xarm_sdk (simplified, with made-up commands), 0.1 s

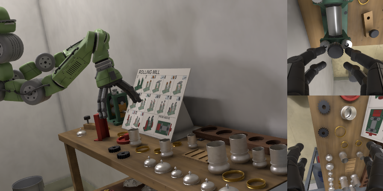R 380 -500 183, 14 -15 -98, 99 1 14, 126, tips 18 -74 147, 18 74 147, -18 74 147, -18 -74 147. L 614 87 200, 1 11 -99, -100 10 0, 39, tips 18 27 146, 18 -28 146, -18 -27 147, -18 27 146. Base. Camera -193 -1706 430, 48 86 -16, 84 -51 -17
right.set_servo_cartesian([380.2, -499.7, 183.1, 171.6, 8.5, 89.5])
right.set_gripper_position(850)
right.move_thumb(18.4, -73.9, 146.7)
right.move_index(18.4, 73.7, 146.7)
right.move_middle(-18.4, 73.7, 146.7)
right.move_ring(-18.4, -73.7, 146.7)
left.set_servo_cartesian([614.1, 87.4, 200.0, -179.9, 6.1, -95.7])
left.set_gripper_position(264)
left.move_thumb(18.5, 27.4, 146.2)
left.move_index(18.4, -27.9, 146.5)
left.move_middle(-18.4, -27.3, 146.7)
left.move_ring(-18.4, 27.2, 146.5)
base.move(0.0, 0.0, 0.0)

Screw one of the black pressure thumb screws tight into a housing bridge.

right.set_servo_cartesian([380.1, -499.6, 183.3, 171.6, 8.6, 89.5])
right.move_index(18.4, 73.6, 146.7)
right.move_middle(-18.4, 73.6, 146.7)
right.move_ring(-18.4, -73.6, 146.7)
left.set_servo_cartesian([605.5, 85.4, 200.5, -180.0, 6.1, -67.0])
left.set_gripper_position(262)
left.move_thumb(18.5, 27.7, 146.3)
left.move_index(18.4, -27.8, 146.5)
left.move_middle(-18.4, -27.3, 146.6)
left.move_ring(-18.4, 26.9, 146.5)
